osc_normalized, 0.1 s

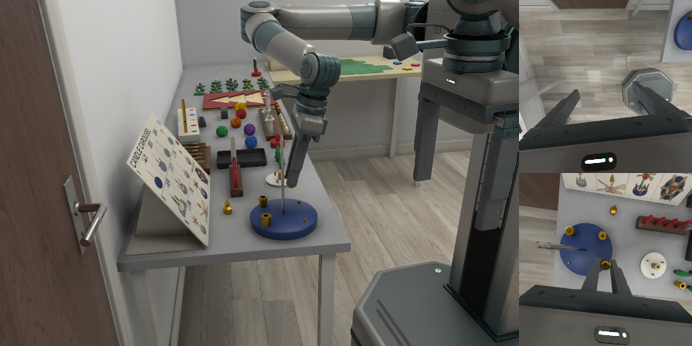R 501 -14 87, 24 -4 -97, -16 -99 0, 23. L 414 442 260, 0 0 -100, 0 -100 0, 128. Base. Camera 766 892 541, -18 -89 -42, -97 22 -4

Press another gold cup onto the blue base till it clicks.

[-0.013, 0.017, -0.024, 0.000, 0.000, 0.000, 1.00, 0.000, 0.000, 0.000, 0.000, 0.000, 0.000, -1.00, 0.000, 0.000, 0.000]
